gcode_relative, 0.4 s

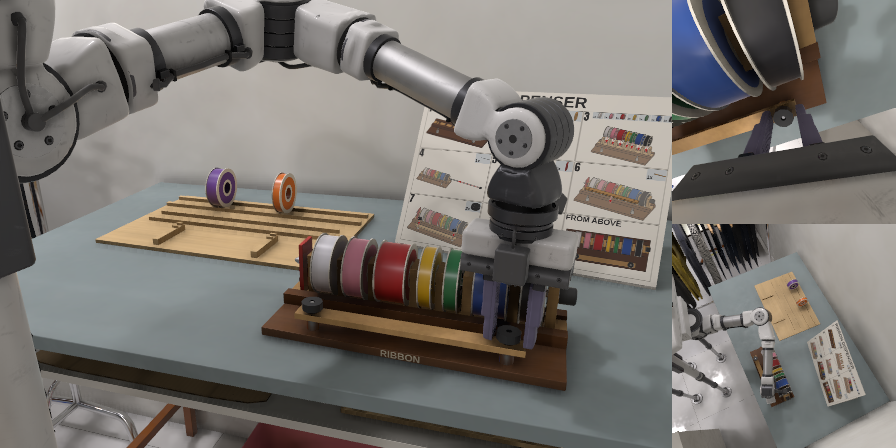R 523 -405 54, 0 1 -100, 1 -100 -1, 33. Base. Camera -62 -500 383, 83 45 -33, 47 -88 -2

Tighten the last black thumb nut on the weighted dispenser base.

G91 G1 X0.3 Y0.0 Z-0.1 A-0.2 B-0.2 C32.7 S20.0
